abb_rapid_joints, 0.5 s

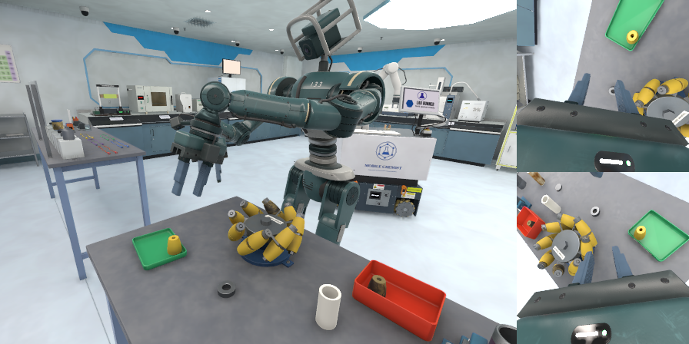R joints 55 -4 -42 65 -125 72 162, 575 126 184, 20 65 -73, 89 -44 -14, 34. L joints 80 28 -69 55 -116 80 -48, 681 256 216, 35 2 -94, -90 -29 -34, 45. Torso joints 490. Base. Camera 826 762 424, -52 -80 -31, -84 54 3
T_ROB_R: MoveAbsJ [55.3,-4.0,-41.9,64.9,-125.3,72.1,161.9], vmax, fine, tool0;
T_ROB_R: g_MoveTo 34.1;
T_ROB_L: MoveAbsJ [80.3,28.1,-69.3,55.3,-115.7,80.1,-48.2], vmax, fine, tool0;
T_ROB_L: g_MoveTo 45.3;
Set_torso [489.6];
Set_base [0.0,0.0,0.0];

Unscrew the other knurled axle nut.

T_ROB_R: MoveAbsJ [55.7,-7.3,-41.2,59.8,-113.1,85.8,159.2], vmax, fine, tool0;
Set_base [-0.1,0.1,0.0];
